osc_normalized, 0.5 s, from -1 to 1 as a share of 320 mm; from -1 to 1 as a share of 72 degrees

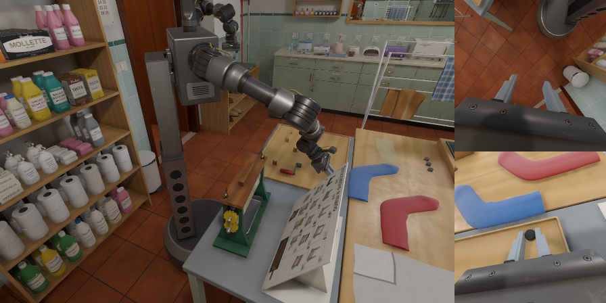R 575 -475 899, 53 -45 -72, -67 -74 -3, 21. L 351 389 1231, 0 0 -100, -98 20 0, 54. Base. Camera -112 -1167 1614, 22 81 -55, 96 -28 -3

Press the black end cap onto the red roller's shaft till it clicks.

[-0.130, -0.076, 0.372, 0.454, 0.040, -0.041, 0.99, 0.000, 0.000, 0.000, 0.000, 0.000, 0.000, 0.02, 0.000, 0.000, 0.000]
